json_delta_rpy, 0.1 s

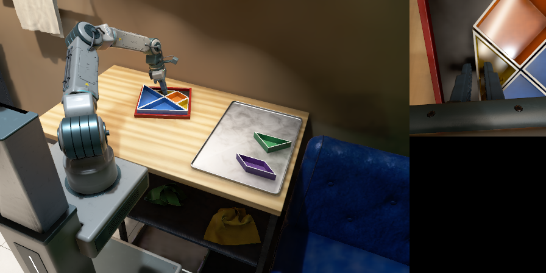R 697 92 35, 8 -23 -97, -92 -39 1, 15. Base. Camera -472 -555 834, 73 27 -63, 38 -92 4

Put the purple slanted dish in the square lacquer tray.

{"arm": {"position": {"x": 0.1, "y": 0.1, "z": 2.9}}}
